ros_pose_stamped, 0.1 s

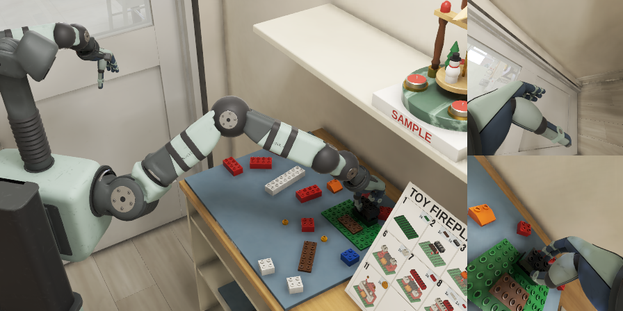R 311 -733 68, 0 -1 -100, 72 -69 0, 26, tips 13 20 104, 20 59 105, 5 59 105, -8 35 47. L 515 58 234, 0 0 -100, -100 0 0, 81, tips 13 10 103, 18 -89 104, 3 -89 105, -11 -90 102. Base. Camera -806 -761 1063, 75 25 -61, 28 -96 -5
right_pose: {position: {x: 0.3114, y: -0.7326, z: 0.0678}, orientation: {x: 0.920, y: 0.392, z: -0.001, w: 0.003}}
right_gripper: {position: 0.0264}
right_thumb: {thumb_x: 0.0130, thumb_y: 0.0203, thumb_z: 0.1043}
right_index: {index_x: 0.0200, index_y: 0.0592, index_z: 0.1053}
right_middle: {middle_x: 0.0050, middle_y: 0.0594, middle_z: 0.1049}
right_ring: {ring_x: -0.0082, ring_y: 0.0355, ring_z: 0.0473}
left_pose: {position: {x: 0.5155, y: 0.0585, z: 0.2342}, orientation: {x: -0.707, y: 0.707, z: 0.001, w: 0.000}}
left_gripper: {position: 0.0806}
left_thumb: {thumb_x: 0.0126, thumb_y: 0.0103, thumb_z: 0.1033}
left_index: {index_x: 0.0178, index_y: -0.0890, index_z: 0.1043}
left_middle: {middle_x: 0.0034, middle_y: -0.0895, middle_z: 0.1053}
left_ring: {ring_x: -0.0106, ring_y: -0.0901, ring_z: 0.1021}
base: {forward: 0.0000, left: 0.0000, turn_left: 0.000}

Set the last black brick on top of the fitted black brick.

right_pose: {position: {x: 0.3114, y: -0.7333, z: 0.0662}, orientation: {x: 0.920, y: 0.391, z: -0.002, w: 0.003}}
right_gripper: {position: 0.0117}
right_thumb: {thumb_x: 0.0148, thumb_y: 0.0375, thumb_z: 0.0996}
right_index: {index_x: 0.0190, index_y: 0.0504, index_z: 0.1032}
right_middle: {middle_x: 0.0044, middle_y: 0.0506, middle_z: 0.1019}
right_ring: {ring_x: -0.0082, ring_y: 0.0350, ring_z: 0.0477}
left_pose: {position: {x: 0.5160, y: 0.0591, z: 0.2340}, orientation: {x: -0.707, y: 0.707, z: 0.002, w: 0.000}}
